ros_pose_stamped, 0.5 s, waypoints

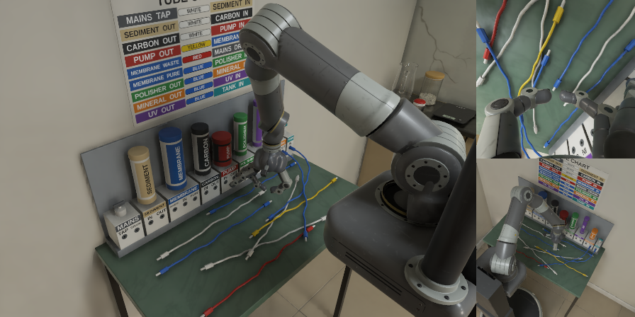R 545 -65 949, 2 1 -100, 87 50 2, 12, tips 0 -19 158, 30 125 157, 0 17 160, -30 125 157. Base. Camera -139 623 1715, 65 -53 -55, -63 -78 0
pose: {position: {x: 0.5449, y: -0.0653, z: 0.9490}, orientation: {x: 0.500, y: 0.866, z: 0.007, w: 0.005}}
gripper: {position: 0.0123}
thumb: {thumb_x: 0.0000, thumb_y: -0.0190, thumb_z: 0.1581}
index: {index_x: 0.0303, index_y: 0.1245, index_z: 0.1569}
middle: {middle_x: 0.0000, middle_y: 0.0166, middle_z: 0.1602}
ring: {ring_x: -0.0303, ring_y: 0.1250, ring_z: 0.1567}
base: {forward: 0.0000, left: 0.0000, turn_left: 0.000}

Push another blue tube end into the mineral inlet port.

pose: {position: {x: 0.5526, y: -0.0658, z: 0.9511}, orientation: {x: 0.676, y: 0.737, z: 0.001, w: 0.000}}
gripper: {position: 0.0124}
thumb: {thumb_x: 0.0000, thumb_y: -0.0189, thumb_z: 0.1581}
index: {index_x: 0.0303, index_y: 0.1248, index_z: 0.1567}
middle: {middle_x: 0.0000, middle_y: 0.0169, middle_z: 0.1604}
ring: {ring_x: -0.0303, ring_y: 0.1256, ring_z: 0.1566}
base: {forward: 0.0002, left: 0.0000, turn_left: 0.001}
